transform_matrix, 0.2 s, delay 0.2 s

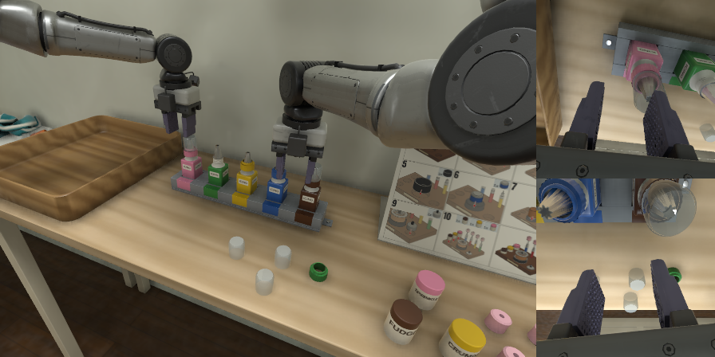R 140 -103 149, 1 0 -100, 14 -99 0, 46. L 212 210 160, 0 0 -100, -4 -100 0, 40. Base. Camera -349 -199 422, 82 25 -51, 33 -94 6
right matrix: 0.990 0.143 0.006 0.140 0.143 -0.990 0.002 -0.103 0.007 -0.001 -1.000 0.149; gripper: 0.046
left matrix: 0.999 -0.037 0.003 0.212 -0.037 -0.999 -0.002 0.210 0.003 0.002 -1.000 0.160; gripper: 0.040
base: 0.000 0.000 0.000

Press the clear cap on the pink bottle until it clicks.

right matrix: 0.693 0.721 0.001 0.071 0.721 -0.693 0.001 -0.160 0.001 0.000 -1.000 0.095
left matrix: 0.999 -0.037 0.004 0.212 -0.037 -0.999 -0.002 0.210 0.004 0.002 -1.000 0.145
